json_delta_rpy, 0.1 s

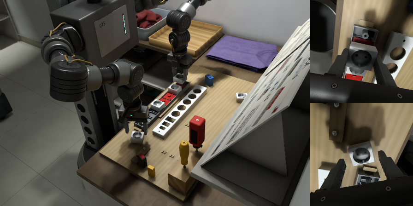R 411 -260 831, 0 0 -100, -92 -38 0, 66. L 399 124 858, 0 0 -100, 100 -5 0, 49. Base. Camera 971 -884 1659, -45 62 -64, 84 54 -7

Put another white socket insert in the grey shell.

{"right": {"position": {"x": -0.3, "y": 0.3, "z": -4.1}, "rotation": {"roll": 0.0, "pitch": 0.0, "yaw": 0.3}}, "left": {"position": {"x": 0.0, "y": -0.1, "z": -3.1}, "grip": 0.36}}
